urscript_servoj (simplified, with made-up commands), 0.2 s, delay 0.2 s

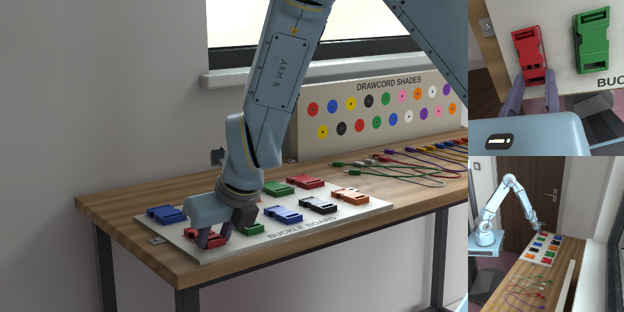R joints -39 32 -29 128 71 -3 147, 526 78 824, 46 -17 -87, -34 -94 0, 33. Torso joints 429. Base. Camera -1 738 1160, 58 -78 -24, -80 -60 -3
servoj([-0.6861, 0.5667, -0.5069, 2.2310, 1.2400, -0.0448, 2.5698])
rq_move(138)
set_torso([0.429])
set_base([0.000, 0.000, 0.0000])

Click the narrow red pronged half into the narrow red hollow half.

servoj([-0.7023, 0.5932, -0.5560, 2.1978, 1.2348, 0.0052, 2.5448])
rq_move(173)
set_base([0.000, 0.000, 0.0003])
